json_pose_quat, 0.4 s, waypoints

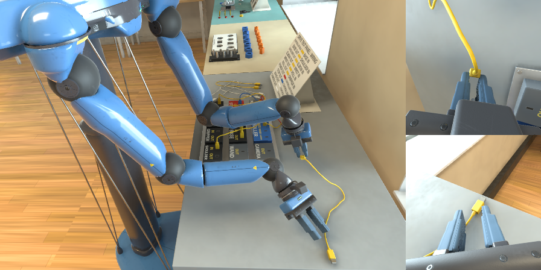R 676 -86 53, 75 -44 -50, -51 -86 1, 28. L 581 201 98, 27 18 -94, -94 -14 -30, 15. Base. Camera 626 -648 807, -37 71 -60, 91 40 -9
{"right": {"position": [0.676, -0.086, 0.053], "rotation": [0.134, 0.835, -0.226, 0.483], "gripper": 0.028}, "left": {"position": [0.581, 0.201, 0.098], "rotation": [0.160, -0.754, 0.635, -0.046], "gripper": 0.015}, "base": [0.000, 0.000, 0.000]}

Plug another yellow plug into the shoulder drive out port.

{"right": {"position": [0.677, -0.085, 0.052], "rotation": [0.131, 0.837, -0.224, 0.482]}, "left": {"position": [0.587, 0.192, 0.098], "rotation": [0.143, -0.754, 0.636, -0.082], "gripper": 0.000}}
